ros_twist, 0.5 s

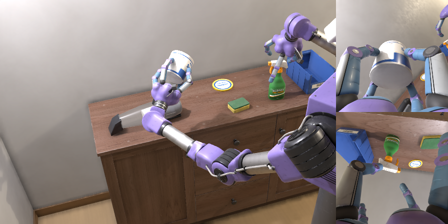R 550 -501 1076, 41 -35 -84, 89 36 28, 76, tips 0 -48 179, 144 0 159, 0 48 179, -146 0 157. L 793 -36 1140, 31 -88 35, -95 -28 14, 98, tips 0 59 178, 59 0 178, 0 -58 178, -57 0 178. Camera -232 1004 2031, 58 -55 -61, -73 -68 -8

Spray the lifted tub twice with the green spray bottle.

right_twist: {linear: {x: -0.007, y: 0.029, z: -0.075}, angular: {x: -0.43, y: -0.09, z: 0.53}}
right_gripper: {position: 0.077}
right_thumb: {thumb_x: 0.000, thumb_y: 0.000, thumb_z: 0.000}
right_index: {index_x: 0.002, index_y: 0.000, index_z: -0.002}
right_middle: {middle_x: 0.000, middle_y: 0.000, middle_z: 0.000}
right_ring: {ring_x: 0.000, ring_y: 0.000, ring_z: 0.000}
left_twist: {linear: {x: 0.000, y: 0.000, z: 0.000}, angular: {x: 0.00, y: 0.00, z: 0.00}}
left_gripper: {position: 0.083}
left_thumb: {thumb_x: 0.000, thumb_y: 0.000, thumb_z: 0.000}
left_index: {index_x: 0.000, index_y: 0.000, index_z: 0.000}
left_middle: {middle_x: 0.000, middle_y: 0.000, middle_z: 0.000}
left_ring: {ring_x: 0.000, ring_y: 0.000, ring_z: 0.000}
